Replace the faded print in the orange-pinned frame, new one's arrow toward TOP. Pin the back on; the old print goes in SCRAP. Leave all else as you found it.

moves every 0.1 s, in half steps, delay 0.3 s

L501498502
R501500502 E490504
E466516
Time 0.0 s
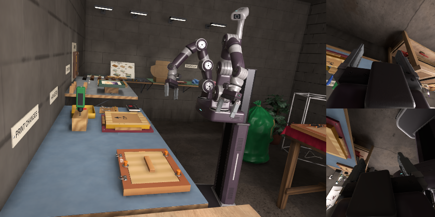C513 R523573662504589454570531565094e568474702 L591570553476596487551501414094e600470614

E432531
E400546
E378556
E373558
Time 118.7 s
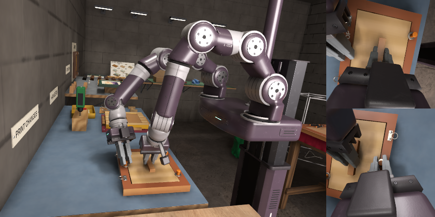C513 R477597441532582453417500444013e502504496 L497599454486585551597500526019e526484429

L502506501
hold
L502496501
L502476501
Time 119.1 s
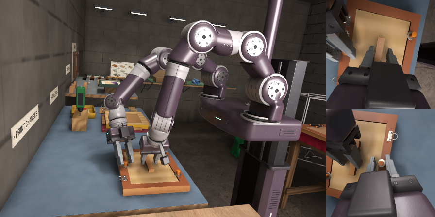C513 R477597441532582453417500444032e502503496 L497599454486584552597500526039e526485429

L510454495
L529442480
R506486502 L549444465500500500509
R503464503 L561452454
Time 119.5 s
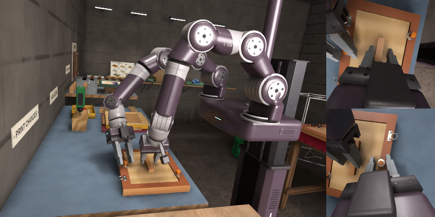C513 R477597441532582453417500444032e502503496 L497598454486584552597500526040e527483429

R510446516500498500505 L567460448500502500513
R521438540 L570466444
R532438565500500500517 L569472446
R542444580 L562478455
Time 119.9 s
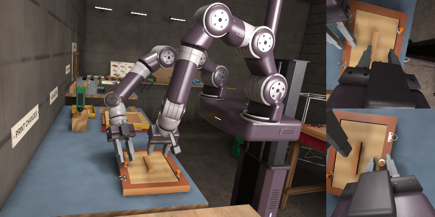C513 R477594441532582453417500444032e502500496 L505586447486584552596500527049e535472425

R543452585501498498506 L546484468
R541460578 L521492486
R528474557501500498500 L507500498499500497503
R514490528
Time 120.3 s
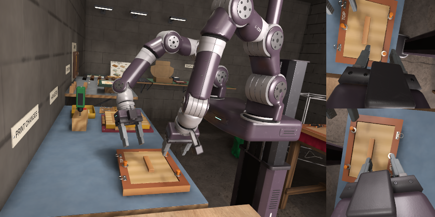C513 R483581453531582453417499444054e506484504 L519580435486584552597500526058e546465416

R506498508
hold
L502498501
hold
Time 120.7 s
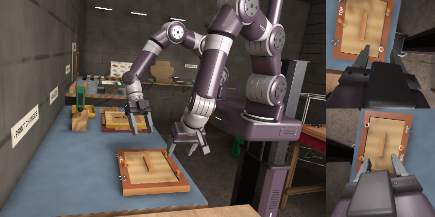C513 R489576465532582452417499444060e510475511 L522579433486585551597500526061e547464415

hold
hold
hold
hold
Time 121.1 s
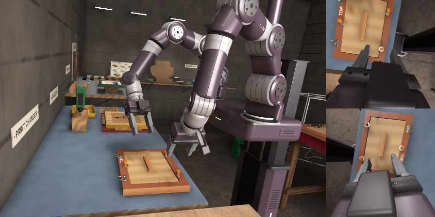C513 R489576465532582453418500443060e510475511 L522579433487585551597500526061e547464415

hold
hold
hold
hold
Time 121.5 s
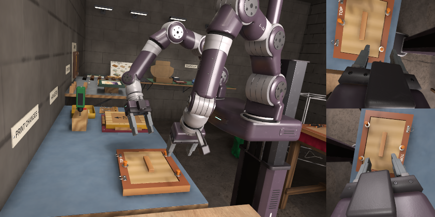C513 R489576465532582453418500443060e510475510 L522579433487585551597500526061e547464415

hold
hold
hold
hold
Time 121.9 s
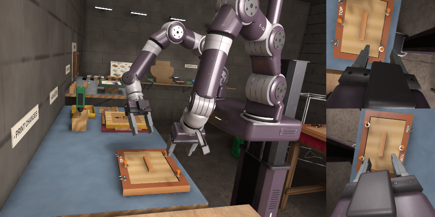C513 R489576465532582453418500443060e510475510 L522579433487585551597500526061e547464415

done
